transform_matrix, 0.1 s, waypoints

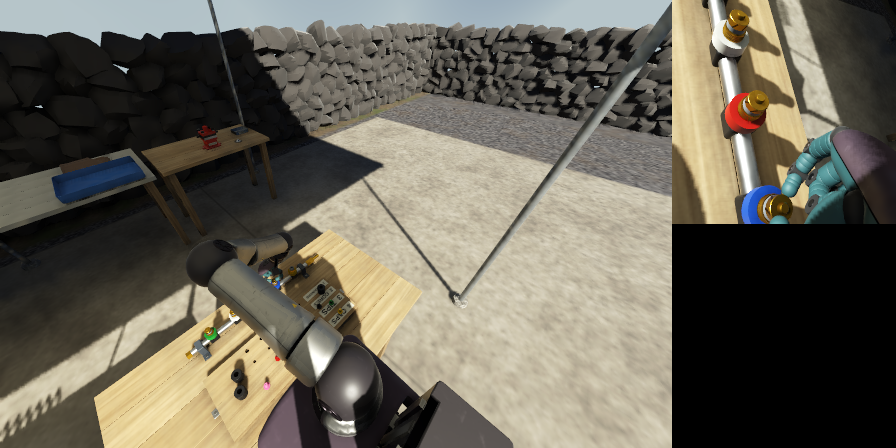R 569 -118 55, -13 -16 -98, 67 71 -20, 8, tips 18 30 107, 19 61 108, 7 45 63, -10 42 56, -22 42 51. Base. Camera 1 93 887, 51 -53 -68, -72 -69 0
matrix: -0.730 0.671 -0.131 0.569 0.684 0.713 -0.156 -0.118 -0.011 -0.203 -0.979 0.055; gripper: 0.008; thumb: 0.018 0.030 0.107; index: 0.019 0.061 0.108; middle: 0.007 0.045 0.063; ring: -0.010 0.042 0.056; little: -0.022 0.042 0.051
base: 0.000 0.000 0.000

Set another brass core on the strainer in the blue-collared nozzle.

matrix: -0.729 0.673 -0.126 0.569 0.684 0.714 -0.151 -0.118 -0.011 -0.196 -0.981 0.057; gripper: 0.016; thumb: 0.017 0.022 0.108; index: 0.018 0.070 0.108; middle: 0.007 0.044 0.064; ring: -0.010 0.041 0.057; little: -0.021 0.041 0.051
base: -0.001 0.001 0.000
